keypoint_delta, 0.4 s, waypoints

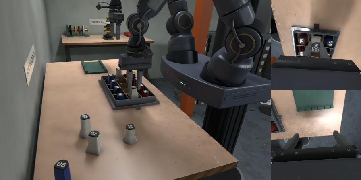R -105 181 1137, 0 100 0, -35 0 94, 110. L 9 293 691, 0 100 0, -94 0 -35, 23. Base. Camera 364, 2 41 91, 100 -5 0

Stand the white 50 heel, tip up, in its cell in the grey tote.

R500500500499500500500500500 L501523499520501510478501493 B500500500
